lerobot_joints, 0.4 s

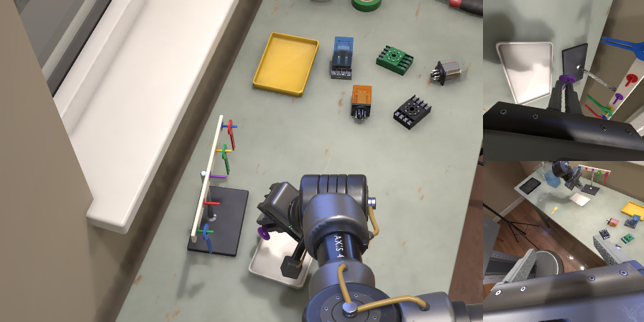R joints 97 28 -66 108 -65 25 -93, 463 0 376, -12 72 -68, 99 16 -1, 110. L joints 89 74 -109 106 -46 -36 56, 540 552 86, 55 26 -80, 65 46 60, 8. Torso joints 691. Camera -34 809 1191, 52 -20 -83, -43 -90 -6
{"right_j1.pos": 96.7, "right_j2.pos": 27.8, "right_j3.pos": -66.4, "right_j4.pos": 107.9, "right_j5.pos": -65.0, "right_j6.pos": 24.6, "right_j7.pos": -93.3, "right_grip.pos": 100, "left_j1.pos": 88.6, "left_j2.pos": 73.7, "left_j3.pos": -109.1, "left_j4.pos": 106.2, "left_j5.pos": -46.4, "left_j6.pos": -36.1, "left_j7.pos": 55.9, "left_grip.pos": 7, "t1.pos": 690.8}

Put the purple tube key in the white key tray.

{"right_j1.pos": 96.7, "right_j2.pos": 27.8, "right_j3.pos": -66.4, "right_j4.pos": 107.9, "right_j5.pos": -65.0, "right_j6.pos": 24.6, "right_j7.pos": -93.3, "right_grip.pos": 100, "left_j1.pos": 81.2, "left_j2.pos": 77.4, "left_j3.pos": -105.7, "left_j4.pos": 106.4, "left_j5.pos": -33.7, "left_j6.pos": -29.5, "left_j7.pos": 80.6, "left_grip.pos": 0, "t1.pos": 690.8}
